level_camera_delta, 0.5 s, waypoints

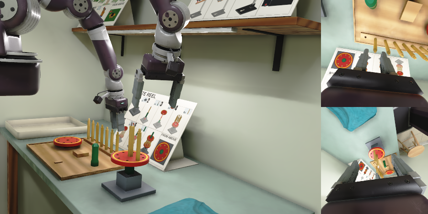R -6 122 801, -14 94 31, -92 -1 -39, 94. L -151 301 1228, 11 99 9, -62 0 79, 36. Base. Camera 1225, 1 17 99, 100 -7 0

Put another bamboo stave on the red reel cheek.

R500500499 L502546503500500500500 B500500500
